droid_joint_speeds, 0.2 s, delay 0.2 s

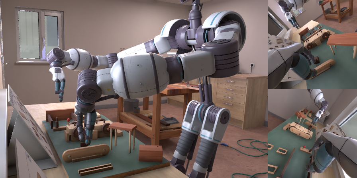R joints 69 43 -51 75 96 -78 -59, 761 -260 179, -1 2 -100, 17 98 2, 41, tips 22 16 153, 22 100 155, 9 54 93. L joints 84 42 -86 70 116 -64 -74, 757 220 104, 0 1 -100, 1 100 1, 24, tips 22 -35 153, 33 -80 154, 9 -80 154. Torso joints 546. Base. Camera 1010 1079 437, -46 -87 -15, -89 46 3

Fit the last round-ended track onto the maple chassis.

[0.00, 0.00, 0.00, 0.00, 0.00, 0.00, 0.00, 0.65, 0.000, 0.000, 0.000, 0.000, 0.000, 0.000, 0.000, 0.000, 0.000, -0.16, 0.00, 0.05, -0.06, -0.02, 0.11, -0.11, 0.80, 0.000, 0.000, 0.000, 0.000, 0.000, 0.000, 0.000, 0.000, 0.000, 0.000, 0.000, 0.000, 0.00]
